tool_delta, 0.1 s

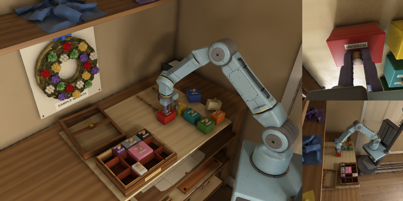R 78 938 1148, 1 100 0, 69 -1 72, 14. Camera 1015, 0 60 80, 100 0 0

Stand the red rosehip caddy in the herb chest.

R500500498500500500486
